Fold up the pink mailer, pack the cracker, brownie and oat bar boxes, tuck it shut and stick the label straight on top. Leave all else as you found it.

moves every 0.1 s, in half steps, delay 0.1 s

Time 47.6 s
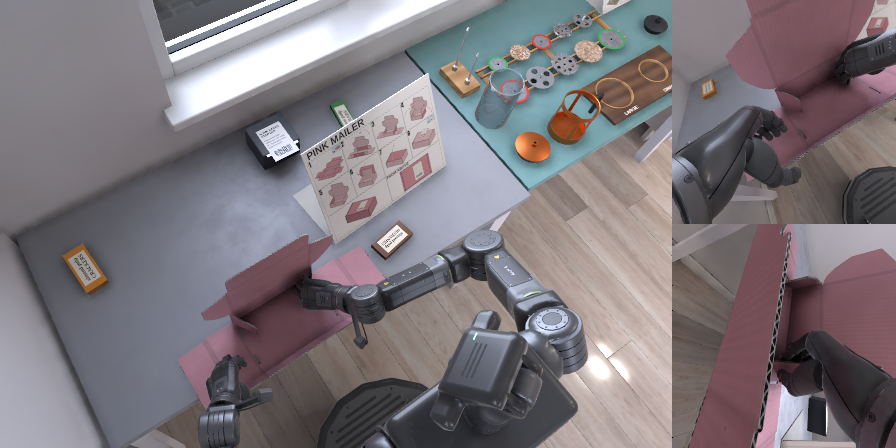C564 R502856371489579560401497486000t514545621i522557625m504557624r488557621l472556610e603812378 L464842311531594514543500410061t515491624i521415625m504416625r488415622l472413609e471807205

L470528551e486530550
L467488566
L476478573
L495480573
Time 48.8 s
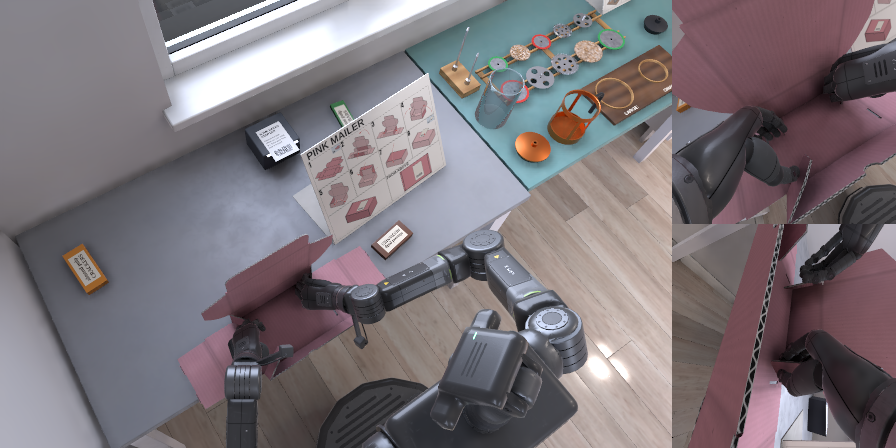C564 R502856371489579560401497486000t514545621i522557625m504557624r488557621l472556610e603812378 L474846335531594514543499410058t514489624i521416625m504416625r488415622l472413609e470822230

L456430484513494511500
L444454461522490517500t500505500i500497500m500496500r500497500l500498500e506474429
L434472444527488521500e529474397
L431480434529488522500t499504500m500497500l500498499e549476387
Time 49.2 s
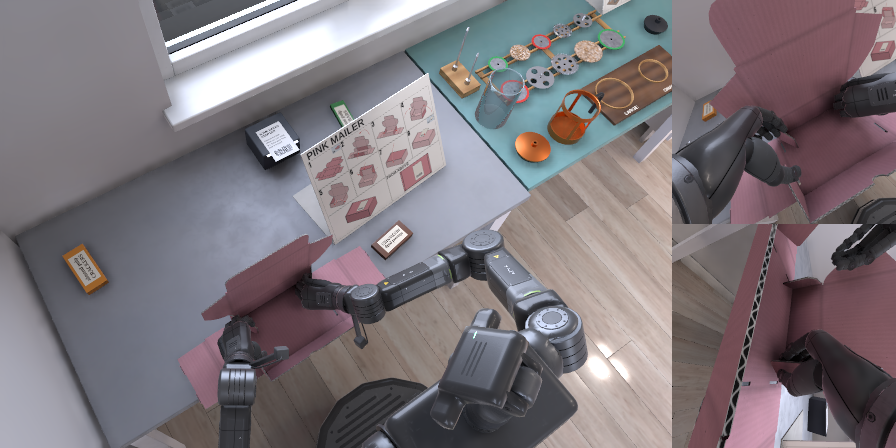C564 R502856371489579560401497486000t514545621i522557625m504557624r488557621l472556610e603812378 L469832333526594521545507411059t516490625i521415625m504416625r488415622l472413609e467817226

L437486433530488524500
L449498433529486525500
L461516435527486526500
L470540434527484526500
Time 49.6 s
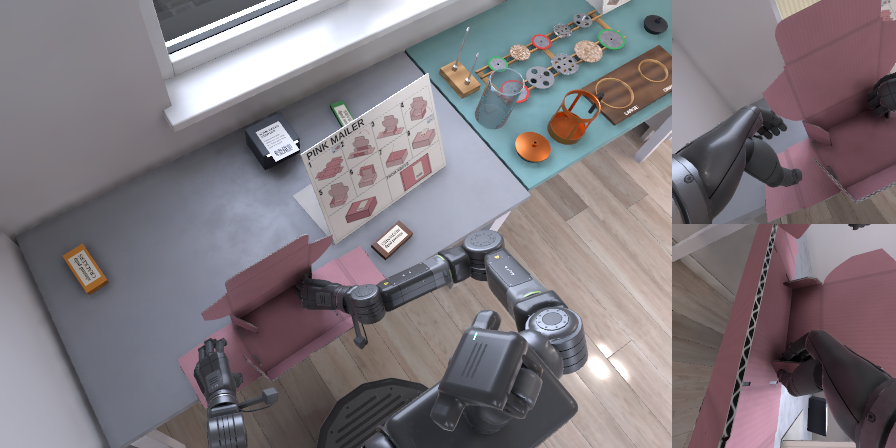C564 R502856371489579560401497486000t514545621i522557625m504557624r488557621l472556610e603812378 L454828318506590544550536421066t515494625i521413625m504412625r488412622l473413610e480814204

L477562437527484526500
L483580447524484525500
L490592464523488523500
L492594486520492518500
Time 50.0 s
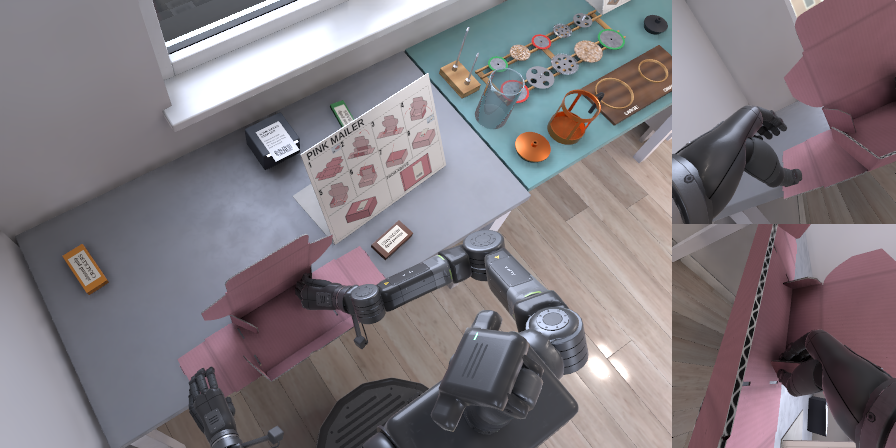C564 R502856371489579560401497486000t514545621i522557625m504557624r488557621l472556610e603812378 L448839306485579559549558435067t515494625i521413625m504412625r488412622l473414610e501814192

L488586507514496512500
L480560528510498508500t500502500i500498500m500498500r500498500l499495498
L470530548
L473508544m500499500
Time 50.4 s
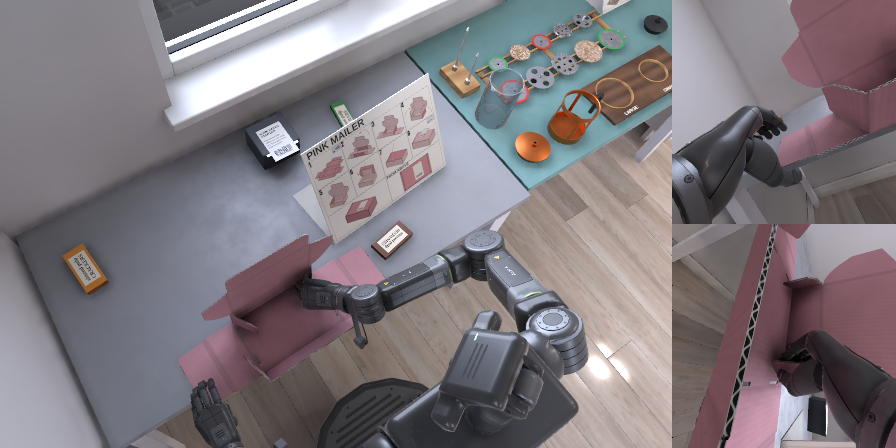C564 R502856371489579560401497486000t514545621i522557625m504557624r488557621l472556610e603812378 L446855306475570567545570444067t515494625i521412625m504412625r488412622l473414610e502817195

L484500528
hold
hold
Lt500499500
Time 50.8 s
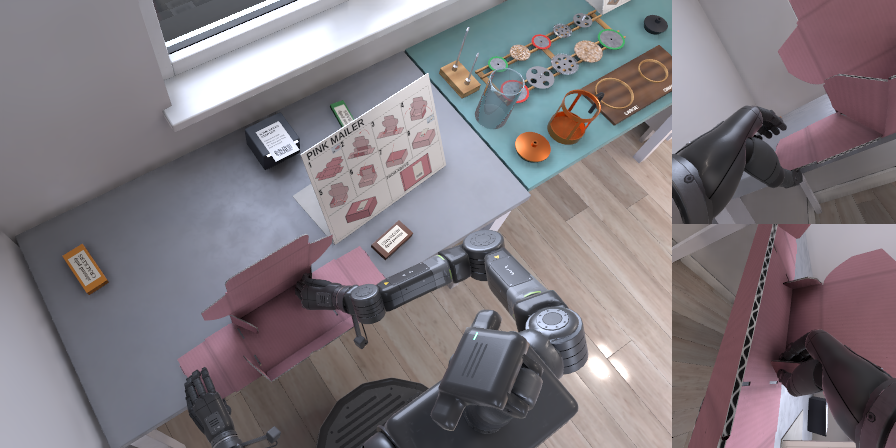C564 R502856371489579560401497486000t514545621i522557625m504557624r488557621l472556610e603812378 L442856311475569567544570444071t515496624i521411625m504411625r488410622l473412610e499821200

L499496503
L501476506500502500500
L503450510502502499500
L507420516506506499500t500499500
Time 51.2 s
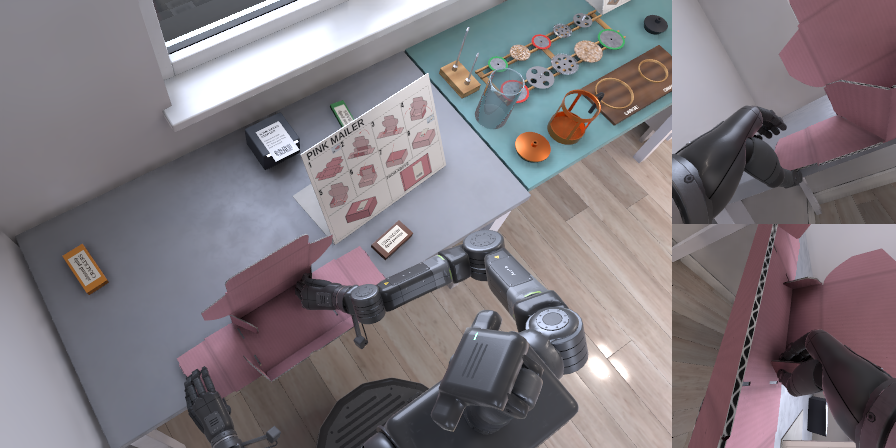C564 R502856371489579560401497486000t514545621i522557625m504557624r488557621l472556610e603812378 L442853312475569568544570444071t515496624i521411625m504411625r488410622l473412610e499820199

L514402524509510499500
L525396530512512500500
L538400533512508500500t501497500
L557416541509502499500
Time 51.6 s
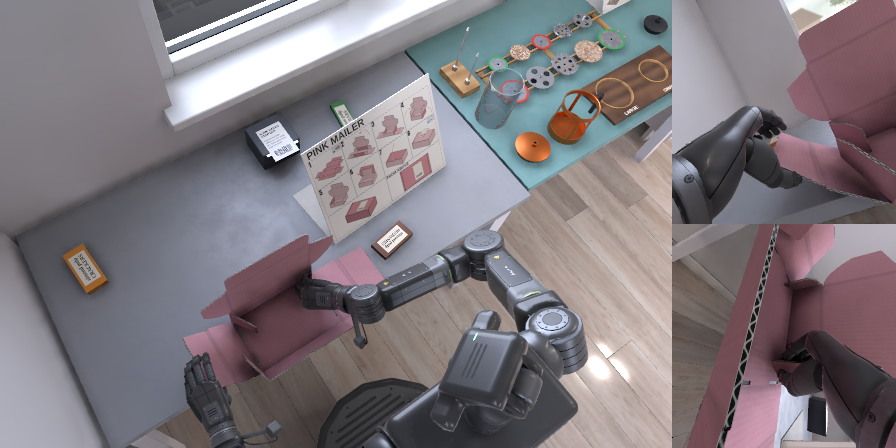C564 R502856371489579560401497486000t514545621i522557625m504557624r488557621l472555610e603812378 L446834316480565573541574446071t514497624i521411625m504411625r488410622l473412610e497818198

L569436550503496498500
L567470551496490493500
L558506542487486489500
R505526501502500492500 L542554531477486485500t509498501e585542568
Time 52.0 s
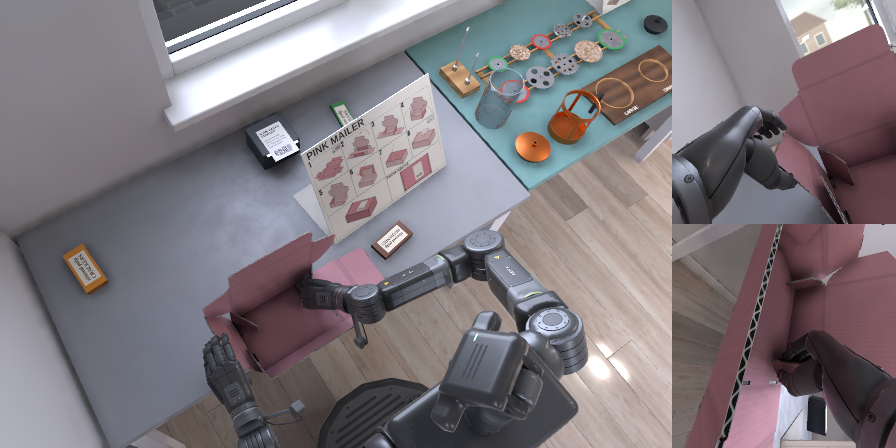C564 R502855371489579560401496486000t514545621i521557625m504556624r488556621l472555610e603812378 L458823324478565573545573448070t507496623i521411625m504411625r488410622l473412610e511831209

R504528500507500489500 L526582520473488486500t512497501e547518532
R503526498511500487500 L514568512480494491500t515497502e518504508
R501524495509500488500 L511536510t516497502e511502503
R501522495507498491500 Lt516497502r503503500e509502504
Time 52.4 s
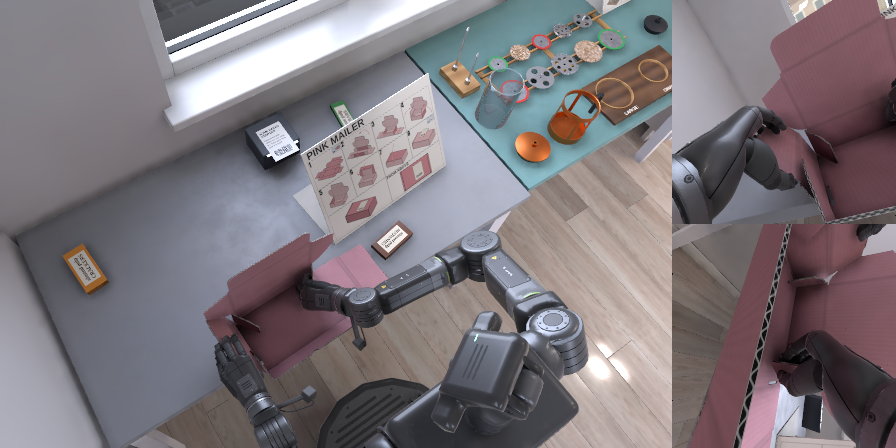C564 R502856372493575565401502487000t513544622i521556624m504556624r488556620l472554609e601812377 L462834325478576561552563442071t509496623i521411625m505409625r485407622l473412610e521836217

R502522496501498495500 Lt516497501r503505500
L508514514497500495500t516496501m498504500r504506500
Lt507495501i500502500m498502500r503506500l499500500
Lt504490500i500505500m499503500r503508501l500501500
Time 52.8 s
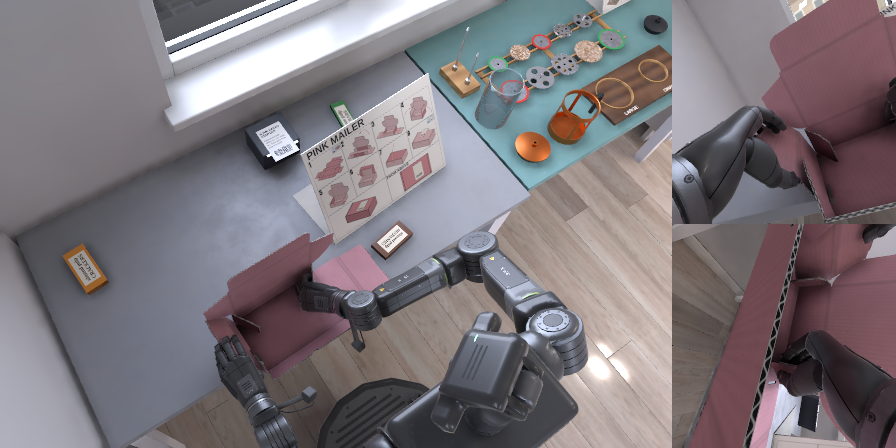C564 R502856372494573568401504487000t513544622i521556624m504556624r488555620l473554609e600812377 L462835325478576561552562442072t512497624i521411625m505408625r484407621l473412610e521836217

Lt504484500i500508500m499504500
L502502508501500497500t505487500i500505500
L494482501507504500500t506492501i500501500m499503500
R504522495 L484464493514508503500i500501500m499506500r504509500l499497498
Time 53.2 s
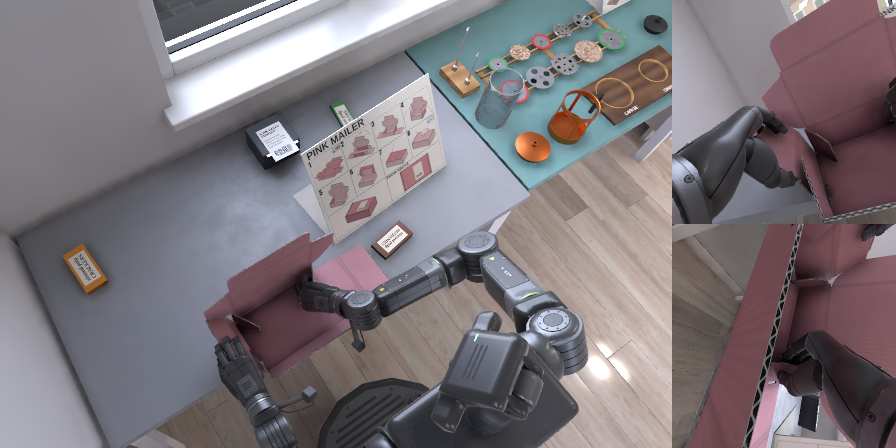C564 R502856372494574567401503487000t513544622i521556624m504556624r488555620l473554609e600812377 L462834325478575562552563442064t509493624i521418625m506409625r484408621l474417611e521836217

L471458482518508508500t506494501m498505500r502509500l499500498
R504522495 L462466479518510508500t506495501i500499500m498504500
R506518494 L454474478520512509500t504496500i500499500l499501498
R506514494 L461484486514510508500t504497500r500502500
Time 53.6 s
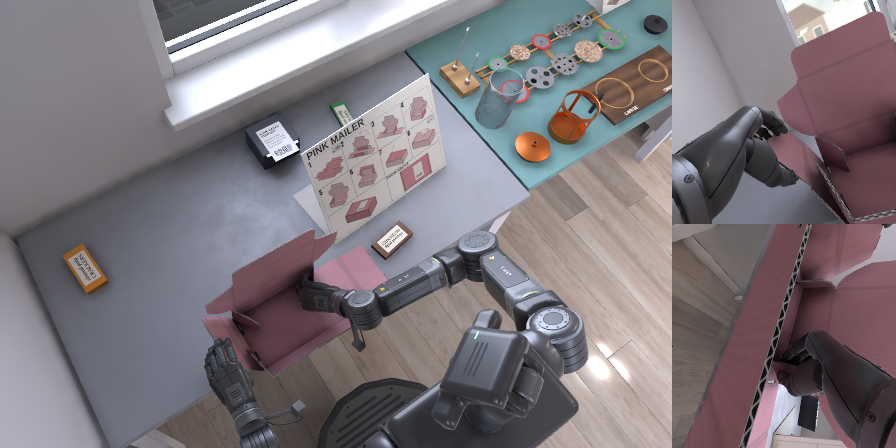C564 R502855372494574567401503487000t513544622i521557624m504555624r488555620l473554609e600812377 L456827322480566573544572447062t512492624i521418625m505413625r487418622l473418609e510829207

L478498494507506503500t502503500i500495500m500499500r500493500l500495500
L496502500t502507500i500493500m500497500r500491500l500493500
Lt501508500
Lt501506500
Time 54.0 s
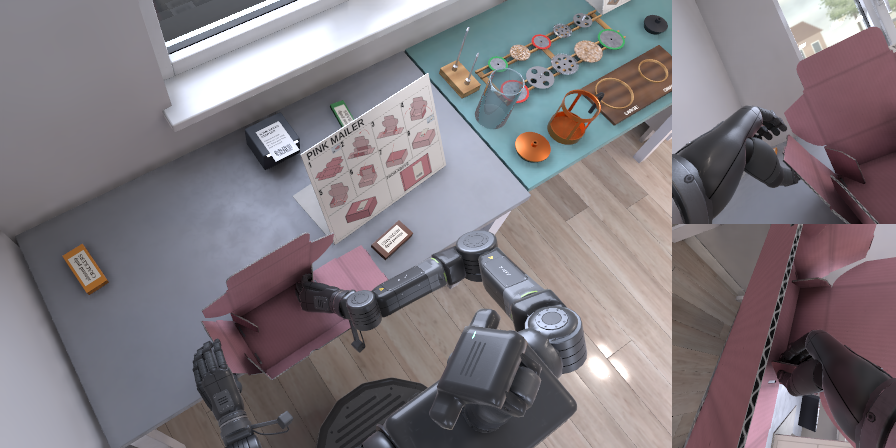C564 R502856372494574567401504487000t513544622i521557625m504556624r488555620l473554609e599812377 L452825321481561577540576449067t515494624i521412625m504412625r487412622l472411609e500822200

Lt501504500
R501500502500500500500 L501500502
Lt501500500
hold
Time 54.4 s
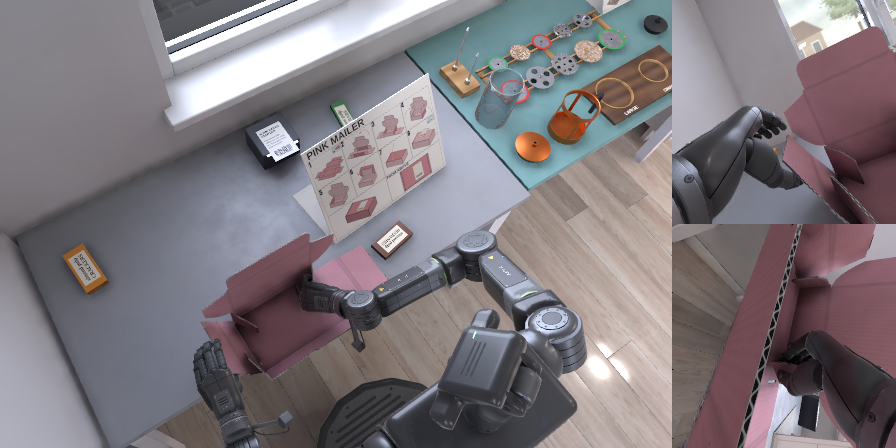C564 R503855372494574567401504487000t514544622i522557625m504556624r488555620l473554609e599812377 L452825321481561577540576449073t515499624i521410625m504411625r487410622l472410609e500822200

Lt501498500
hold
Lt500498500
Lt500498500
R501510502 Lt500498500
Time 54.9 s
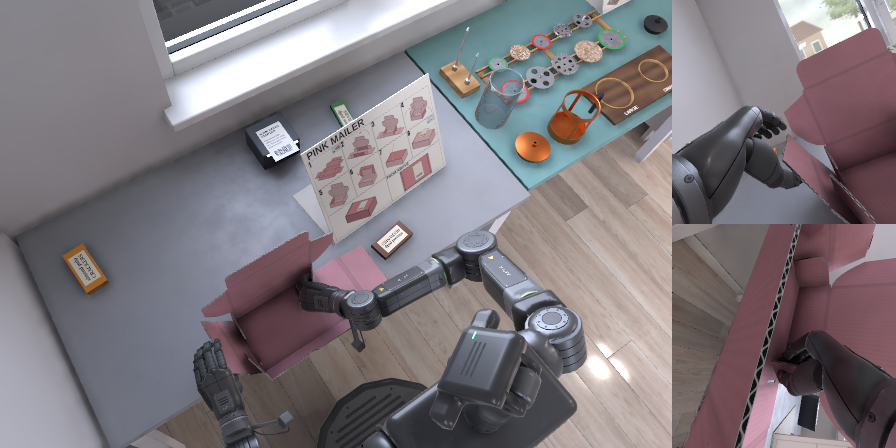C564 R502855372494573568401504487000t514544622i522557625m504556624r488555620l473554609e599812377 L452825321481562576540576449072t515497624i521410625m504411625r487410622l472410609e501822200

R501516502t505527485i498481492r500498499l500501500 L503496505
R501516502 L513486513499494498500t500498500
L526478524498488497500
L535476531500484496500
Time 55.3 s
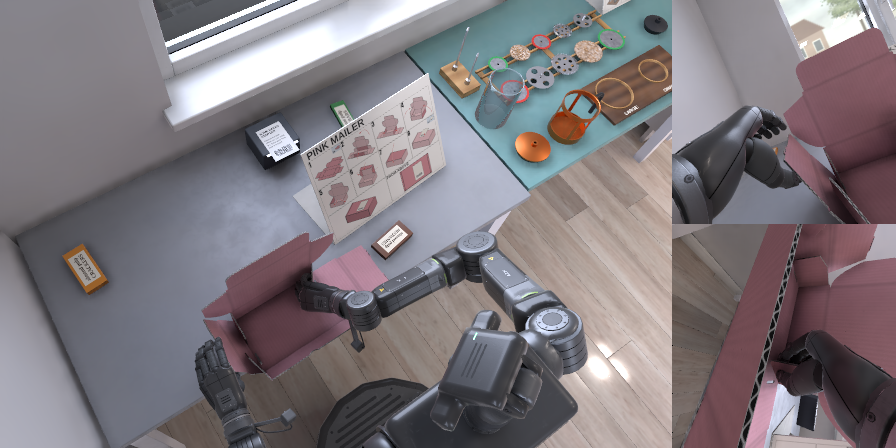C564 R502855372494573568401503487000t515544622i524556625m504555624r488555620l473555609e599812377 L454824322480562576542576450071t515496624i521410625m504411625r487410622l472410609e503824202

Rt503528484r500499500l500499499 L540480532498484497500
Rt504528484i496483492 L541486529499482498500
L539496526499482498500t502499500
L523524515491480493500e584516555
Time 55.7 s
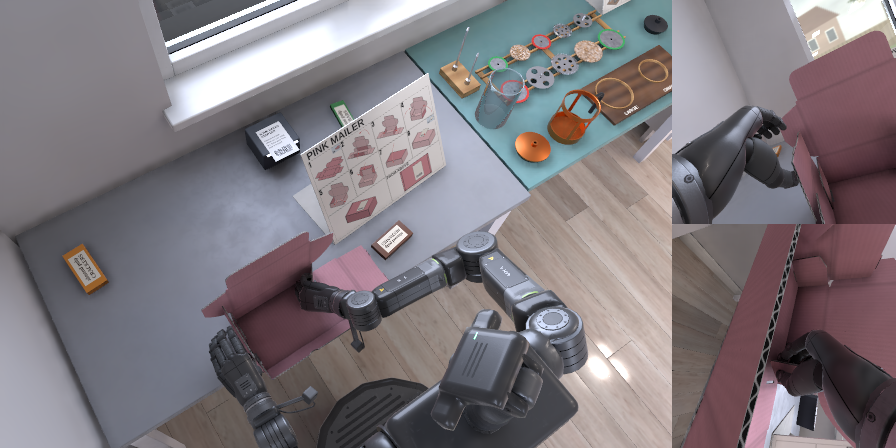C564 R502855372493573568401503487000t515544622i524556625m504555624r488555620l473554608e599812377 L462820327472563573549574455070t514496624i521410625m504411625r487410622l472410609e522836218

L505556504484482489500t502499501e547504528
L493574497478492487500t502501501e489496486
L492574495477504488500e445490458
L495548499484508493500t502503500e448490463
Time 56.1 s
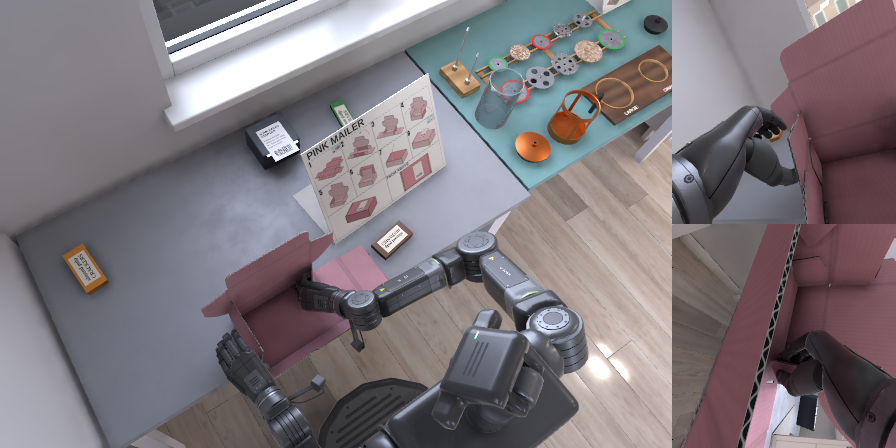C564 R502855372493573568401503487000t515544622i525556625m504555624r488555620l473554608e599812377 L463831327470572562558566451067t514493625i521410625m504411625r487410622l472410609e532838224

L498520501e476494484
Lt502503499
hold
L499500503t502503499
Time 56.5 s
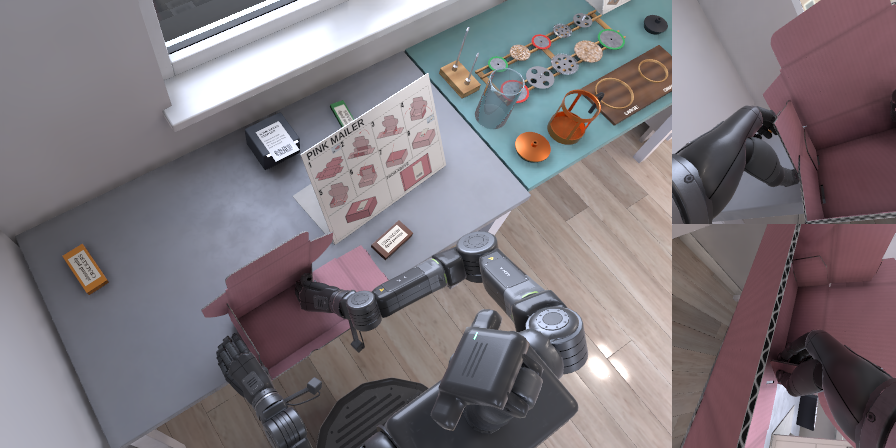C564 R502855372493573568401503487000t515544622i525556625m504555624r488554620l473554608e599812377 L463836327474576560558562447069t515494625i521410625m504411625r487410622l472410609e525837219

L511506487498498504500t502503500e513490478
L533514457496496509500e548470448
L552518443496494516500t501503500
L558520449494492525500t501502500
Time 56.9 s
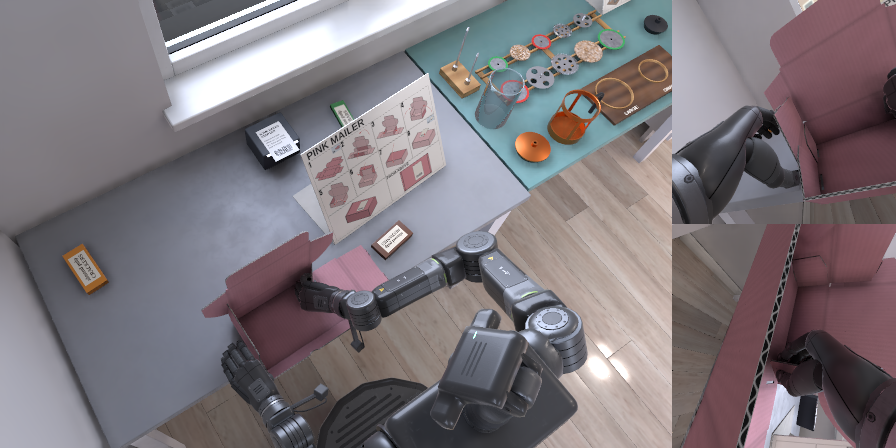C564 R502855372493573568401503487000t515544622i525556625m504555623r488554620l473554608e599812377 L467838321470576558556563447071t516497624i521410625m504411625r487410622l472410609e528834215

L551514484489492525500t499499500
L538506524485494514500i500501500e559500537
L515494552485500502500e482528541
L493486558485508495500e410544528
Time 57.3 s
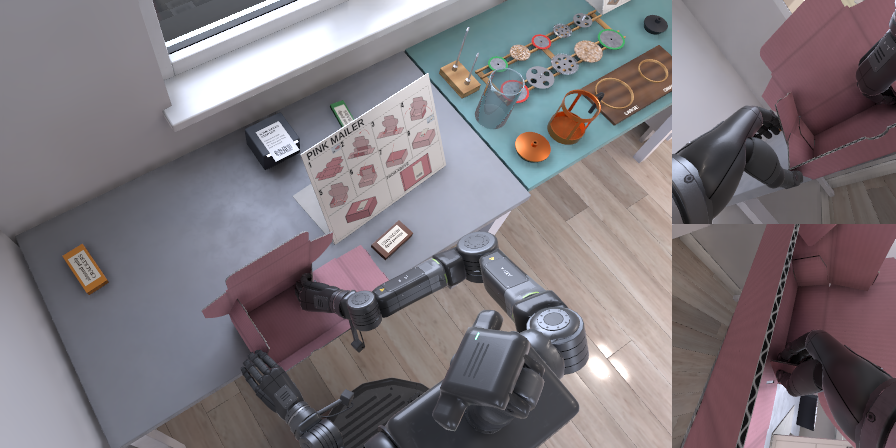C564 R502855372493573568401503487000t515544622i525556625m504555624r488555620l473554608e599812377 L476840319457575550550566444071t515497624i520411625m504411625r487410622l472410609e549829214

L482486552485518490500e355540507
L486494536485528490500t500498500i502500500e332516483
L494500522483534491500i503499500e332490472
L502502515483538491500t501496500e344472469
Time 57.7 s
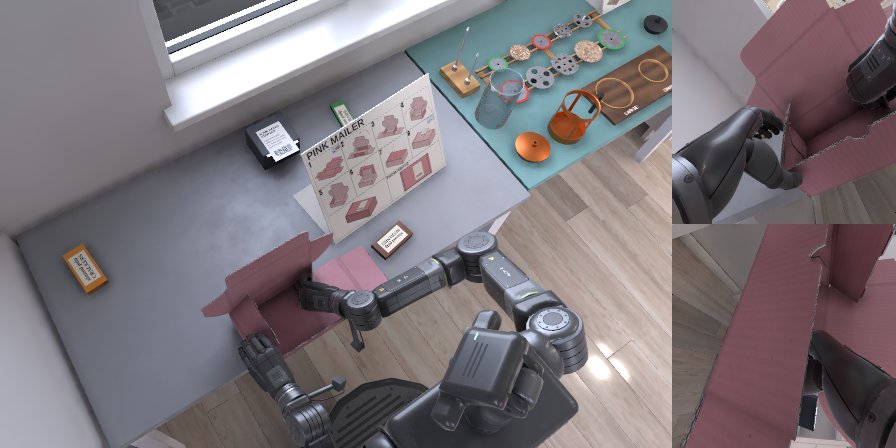C564 R502855372493573568401503487000t515543622i525556625m504555623r488554620l473554608e599812377 L474838327467582548545558432073t514499624i520411625m504410625r487410622l472410609e525835217

L504504514484540493500t501495501
L504506511486540492500i502501501
L503508510486540492500t502494501
L503510510484540493500
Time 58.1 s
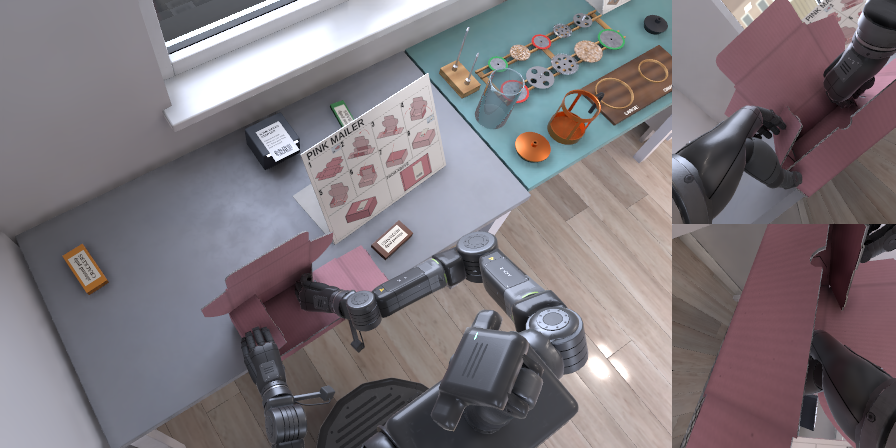C564 R502855372493573568401503487000t515544622i525556625m504555623r488554620l473554608e599812377 L475839329484587546527549417073t514497624i521409625m504410625r487410622l472410609e497829211

L502508508488532495500i501503500
Lt501496500
L499502503
Li500503500
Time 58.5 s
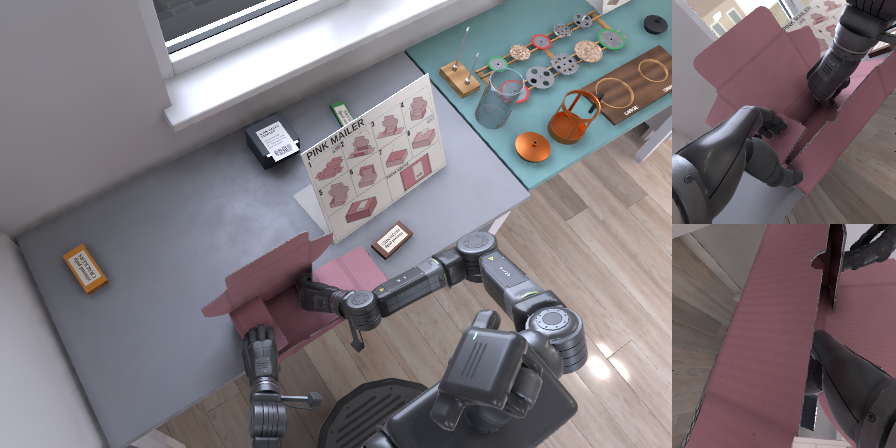C564 R502855372493573568401503487000t515543622i525556625m504555623r488554620l473554608e599812377 L476840329494590542513543411070t516495625i522410625m504410625r487410622l472410609e478817210

hold
L499502505497500499500t499498500
L498502508490504499500i499504500
L495502512486508499500
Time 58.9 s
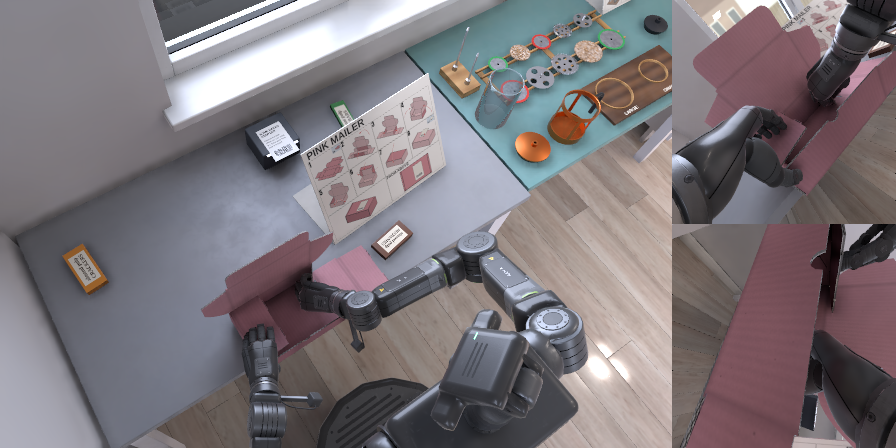C564 R502855372493573568401503487000t515544622i525556625m504555624r488554620l473554608e599812377 L476840329494591541513542410069t516495624i522410625m504410625r487410622l472410609e478817210

L497502511488506500500t499498500
L497502507
hold
Lt498499500i499500500
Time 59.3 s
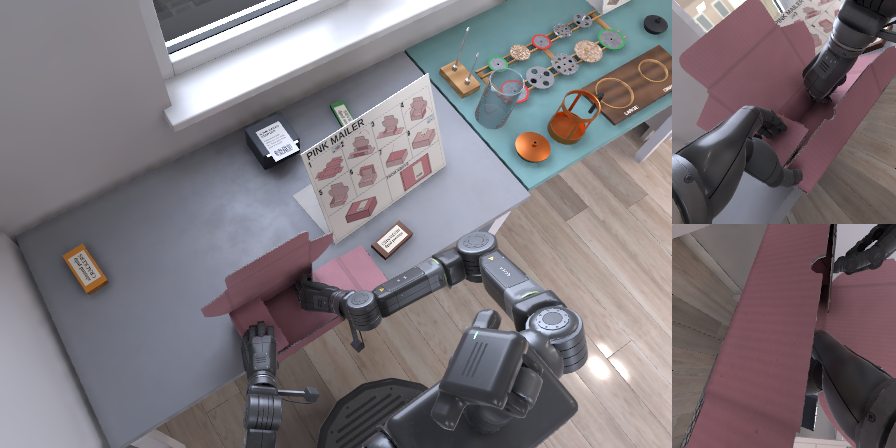C564 R502855372493573568401503487000t515544622i525556625m504555623r488554620l473554608e599812377 L476841330496593536510536407068t516495624i521413625m504410625r487410622l472410609e472816214

Li499500501
L497502499500510500500
L491504489497524499500
L490506483497536499500t498500500i501500500
L490506483497538499500t498500500
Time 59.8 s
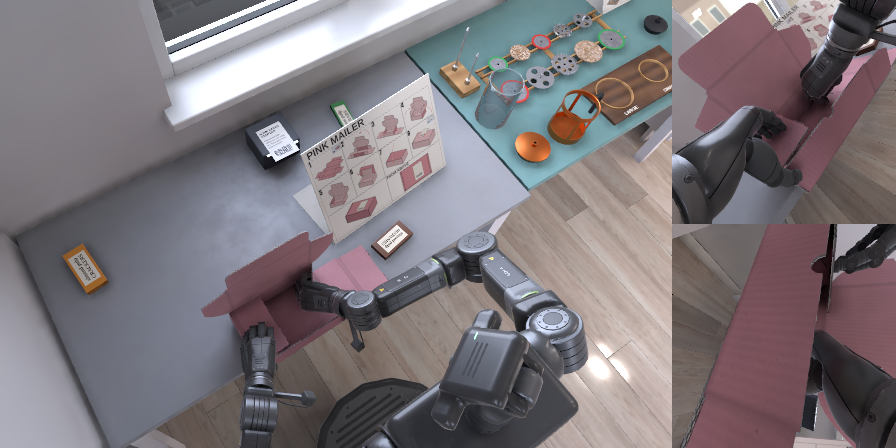C564 R502855372493573568401503487000t515544622i525556625m504555623r488554620l473554608e599812377 L475841329499593536503536407069t515494624i520411626m504410625r487410622l472410609e468810212

L494506485497538499500m500502500
L496506489497538499500t499500500
L497508495496538500500t501500500i500498499m500501500r500502500
L498508501496538500500t502487500i500505500m500504500
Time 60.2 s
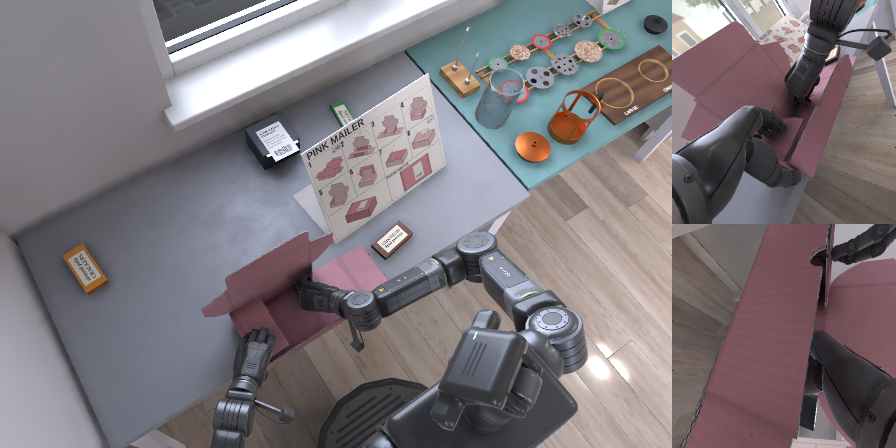C564 R502855372493573568401503487000t515544622i525556625m504555623r488554620l473554608e599812377 L474842326508594534478535409070t514495624i521411626m504409625r487410622l472410609e454788213

L501508506496540500500t502477498i499510500m500507500r500503500l500501500
L500510512496540500500t503465493i499518499m501512499
L499510517496542500500t502477495i500513499r500506500l500505500
L497508523497542499500t501485498m500510500r500507500l500507500
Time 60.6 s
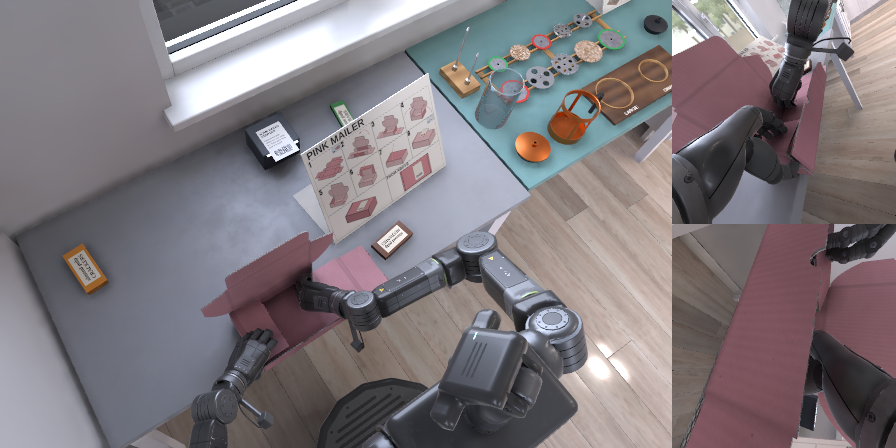C564 R502855372493573568401503488000t515543622i525556625m504555623r488554620l473554608e599812377 L473843326514595529455532417050t515481624i521419626m504413625r487413622l472411609e452790218

L496508528499540498500t499495499i500501500m500502500r500502500l500502500
L492512533499540498500t498502500i500495500m499494500r500496500l500495500
L486514536500540500500t499499500i500497501m500495501r500497500l500497500
L483514538500540500500t499498500
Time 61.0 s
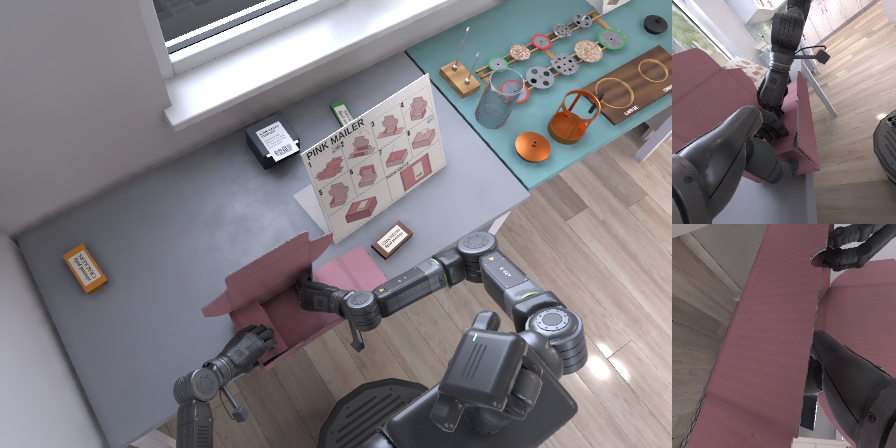C564 R502855372493573568401503488000t515544622i525556625m504555623r488554620l473554608e600812377 L472844328521595523436531430043t517480624i521425625m504420624r487418622l472416609e452800229

L484514535498532501500t499501501i500501500m500505501r500505500l500506500
L487516529497516502500i500501499l500505500
L489518521496504505500t499501500i499500499m500505500r500505500l500505500
L491518517497500507500t500495499i499503500m500501500r500506500l500504500
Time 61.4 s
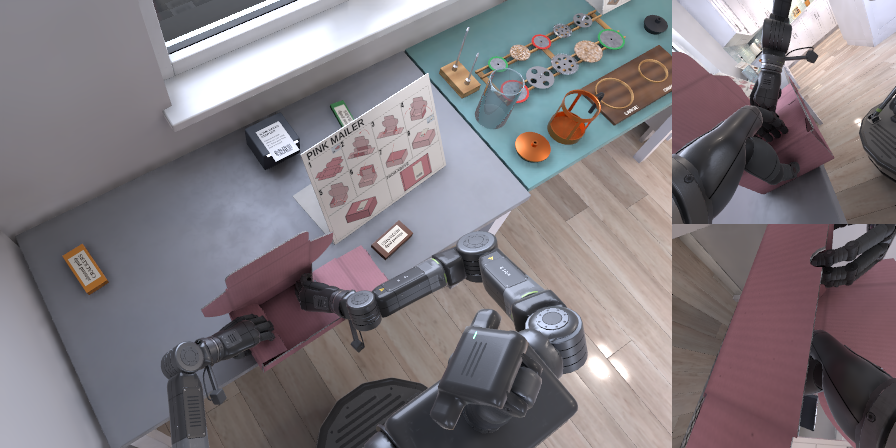C564 R502855372493573568401503487000t515544622i525556625m504555623r488554620l473554608e599812377 L469847335526595517421531448050t516484625i522419625m504418625r487419622l472418609e452806243

L492516514495500508500t500492499i499504500
L493514509495500508500m500502499l500502500
L494514506494500506500i500504500l500502500
L495514503495500508500i500504500m500502500l500502500
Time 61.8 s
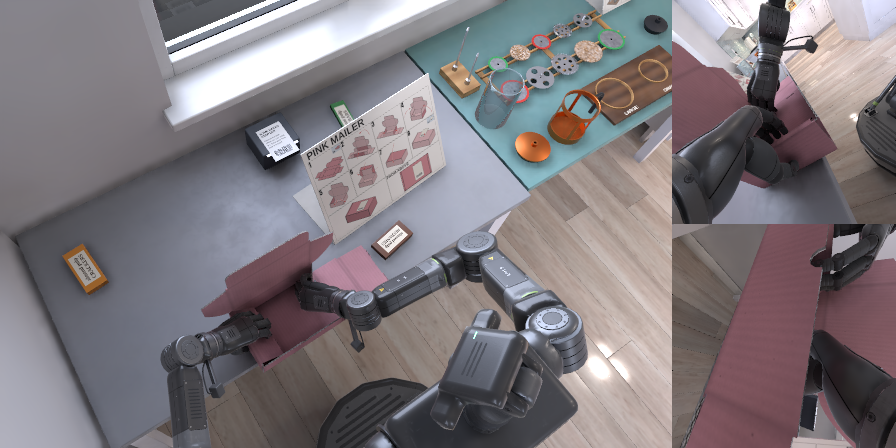C564 R502855372493573568401503487000t515543622i525556625m504555623r488554620l473554608e599812377 L467850337522596514419526447045t516480624i521421625m504420625r487423622l472422609e452806246

L496512500495500508500t499496500i500505500r500502500l500502500
L495508499495500508500m500502501l500502500
L495506499494500506500t499495500i500505500m500503500r500502499l500502500
L497504499494500506500t500493499i500505500m500504500r500502500l500503500
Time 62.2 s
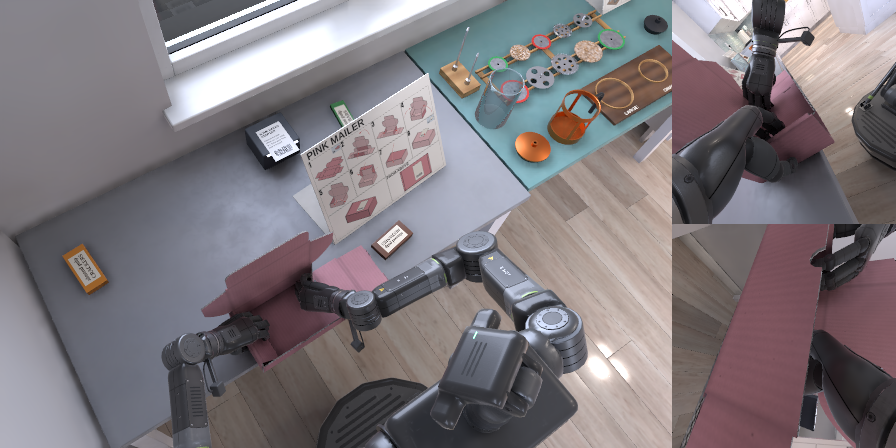C564 R502855372493573568401503487000t515544622i525556625m504555623r488554620l473554608e599812377 L465852336518598512418521447038t515476624i521424625m504422625r487425622l472424609e452806247

L497502499497500507500t501492498i500507499m500504499l500503500
L497500499497500507500t501492498i500507499m500504499r500501500l500504500
L497498499t501492498i500508499m500504499r500502500
L497496499498500504500t500492499l500502500
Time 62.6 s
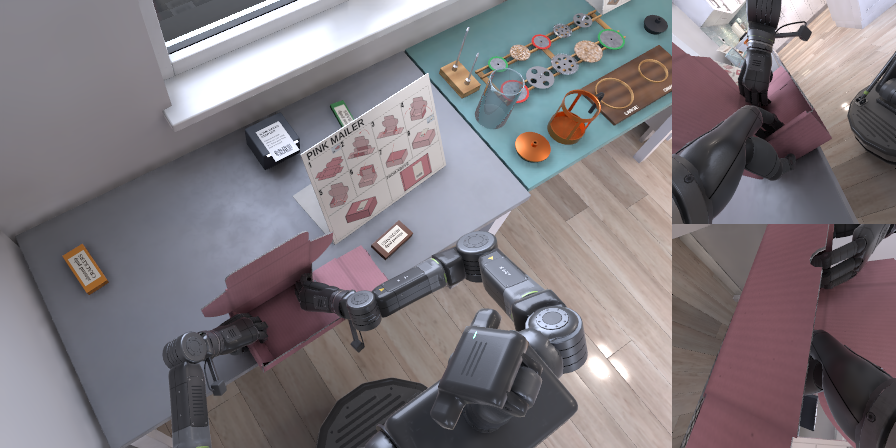C564 R502855372493573568401503487000t515543622i525556625m504555623r488554620l473554608e599812377 L465853336514599509417516446028t515470623i521428625m504426625r487427622l472428609e452805247

L497494499498500504500t500492498i500508499m500503500r500502500l500502500
L498494501498500504500t501491498i500509498m500504500r500502500l500502500
L498494501498500504500t501490497i499510498m500504500r500502500l500503500
L498494501498500504500t501489496i499510497m500505499r500502500l500503500
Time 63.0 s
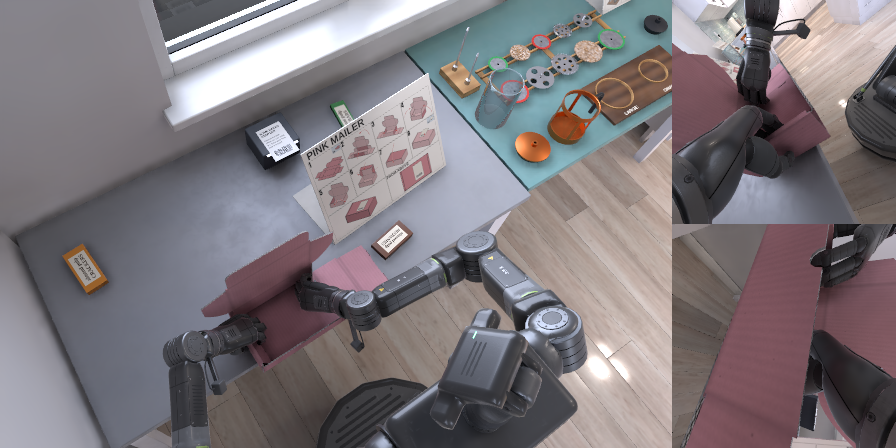C564 R502855372493573568401503487000t515543622i525556625m504555623r488554620l473554608e599812377 L464852335511599507417514446021t515466623i521431625m504430624r487429622l472430609e451805247

L498494501498500504500t501488496i499511497r500502500
Lt501487496i500512497m500505499r500503499l500502500
Lt502486495
Lt502485495i500513497m500506499
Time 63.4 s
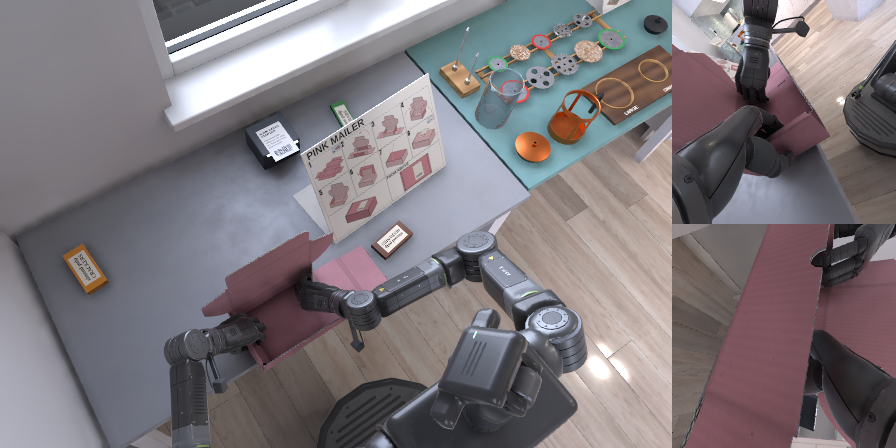C564 R502855372493573568401503487000t515543622i525556625m504555623r488554620l473554608e599812377 L464852335509599506417511446018t515465623i521432625m504431625r487431621l472434609e451804247

L498498501497500502500t502483494i499514496m500506498l500501500
L501500502495500508500t502482493i499515496m500507498
L501502502493500511500t502481492i499516495r500502500l500502500
L502504503492500514500t502479492m501508498
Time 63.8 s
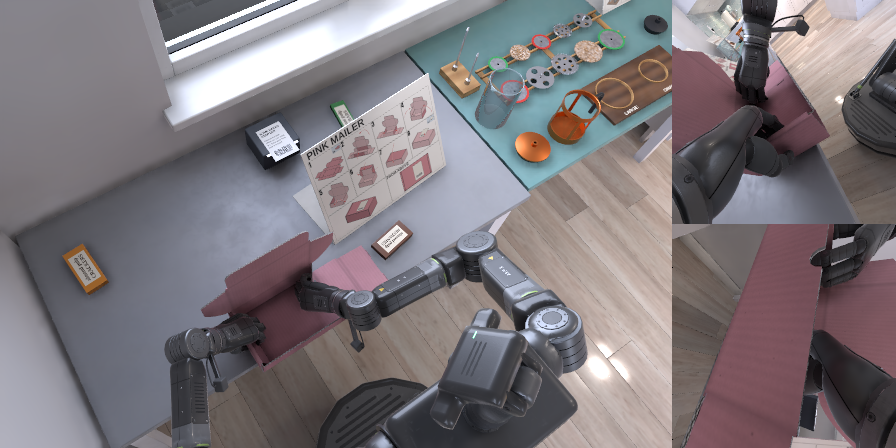C564 R502855372493573568401503487000t515543622i525556625m504555623r488554620l473554608e599812377 L464852335507600504416508446017t515464623i521433625m504432625r487432621l472435609e451804248

L501506502493498511500t502478491i500516495
Lt502477490i500516495r500502500
Lt503475489i499516495
hold
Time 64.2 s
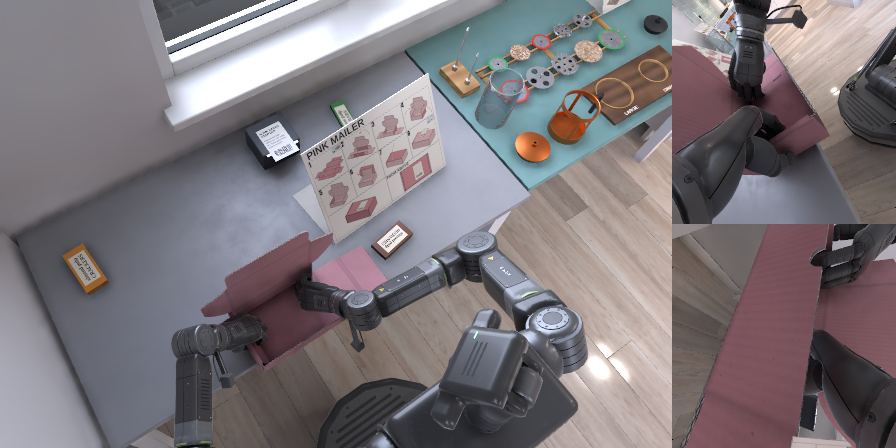C564 R502855372493573568401503487000t515544622i525556625m504555623r488554620l473554608e599812377 L464852335500600501416501445016t515465623i521434625m504433625r487433621l472436609e450803249

Lt503473488i499517495r500502500
Lt503472487i500518494m500508497r500503500
hold
Lt503471486i499518494m500508497r500503499
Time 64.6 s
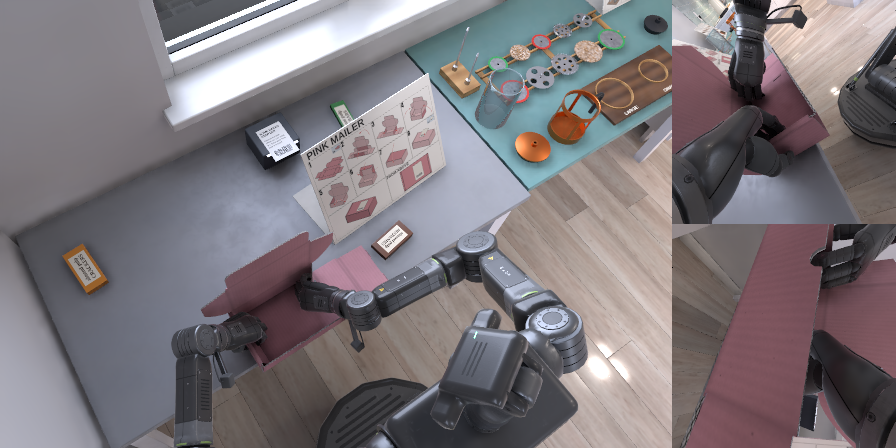C564 R502855372493573568401503487000t515544622i525556625m504555623r488554620l473554608e599812377 L464852335500600501416501445016t515465623i521434625m504434624r487434621l472436609e450803249

Lt504469485i499519494m500509498r501503499l500501500
hold
hold
Lt504470485i499517494m500507498r500502500l500502500
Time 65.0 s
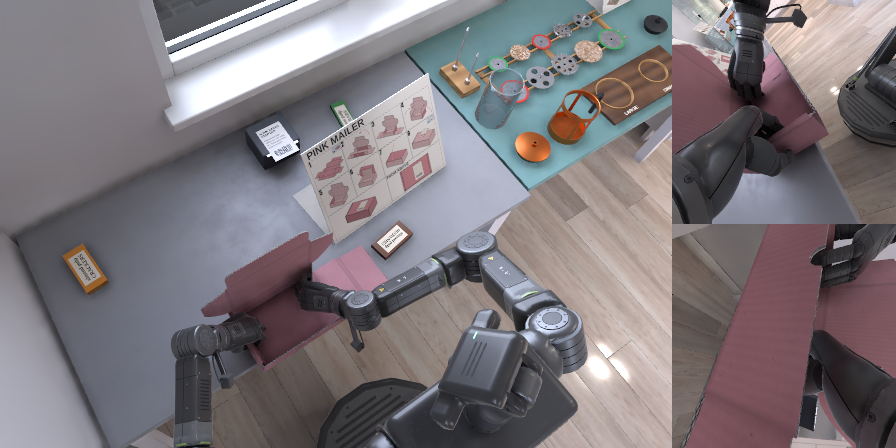C564 R502855372493573568401503487000t515543622i525556625m504555623r488554620l473554608e599812377 L463852335500600501417500445009t515462623i521438624m504438623r488436621l472437609e450803249

hold
L506502506
L506504506t503473486m501506498r500502500l501501500
L506506506
L505510504
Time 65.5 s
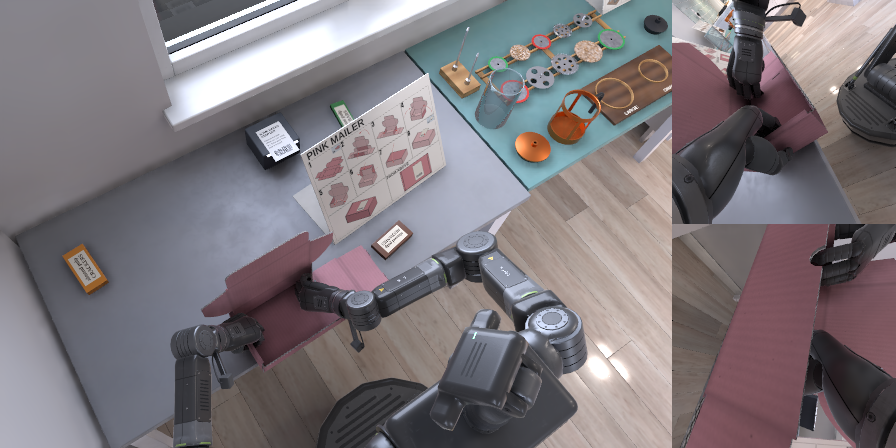C564 R502855372493573568401503487000t515543622i525556625m504555623r488554620l473554608e599812377 L463852335500600500417500445004t516459622i521441624m504440623r488439621l472439609e450803249

L505514504499502498500r500502499
L505518504
L505520504
L505522504t504472485i499515494r500502500
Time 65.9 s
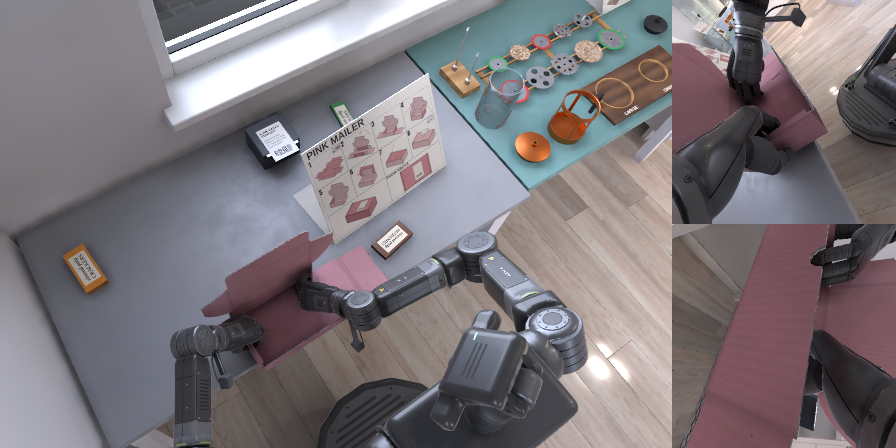C564 R502855372493573568401503487000t515543622i525556625m504555623r488554620l473554608e599812377 L463853335500600500416500445004t516459622i521441624m505440623r488440620l473439609e450803249

hold
hold
hold
L507524503t503475487i499514495m500504498
L507526503t502479490i499511496m500503499
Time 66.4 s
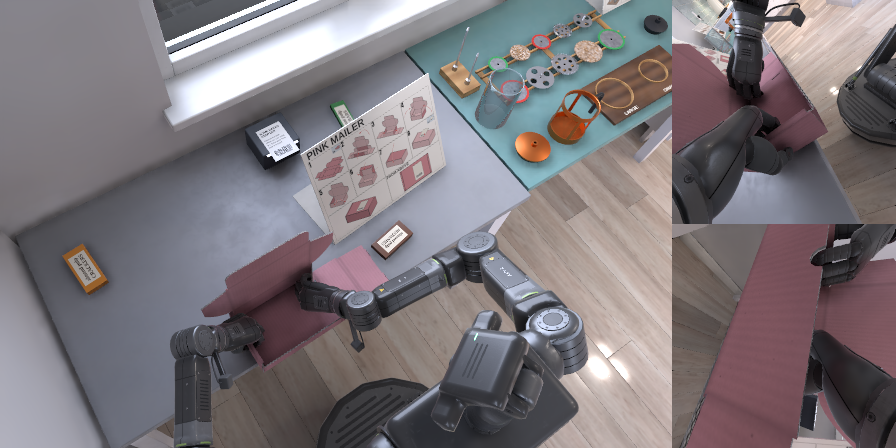C564 R502855372493573568401503487000t515543622i525556625m504555623r488554620l473554608e599812377 L463853335500600501416500445003t516459622i521441624m505440623r488440621l473439609e450803249

L507528503t502482492i499509497m500502500r500501500
L505528504t501484494i499508498
L505528504t501486495i500507498m500501500
L507522503t501487495
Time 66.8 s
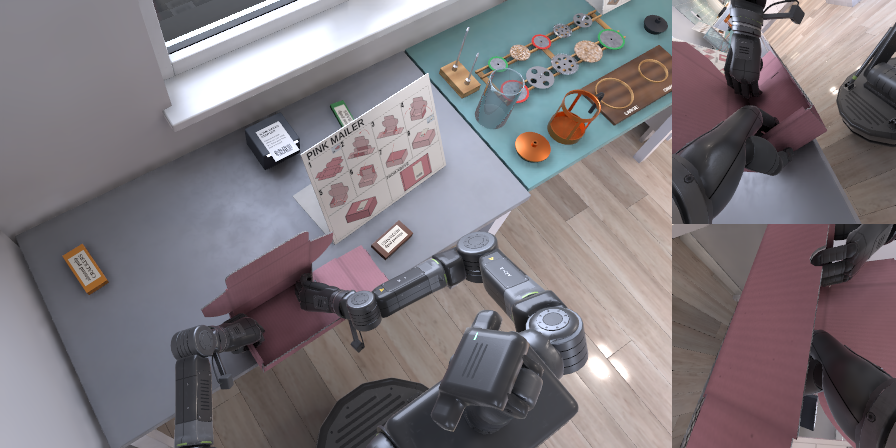C564 R502855372493573568401503487000t515543622i525556625m504555623r488554620l473554608e599812377 L463855335500600500416500446004t516460622i521441624m505440624r488440621l473439609e450804249

L507518503t501487495i500506498
hold
Lt501488496i499505499m499500500
hold
L505514501
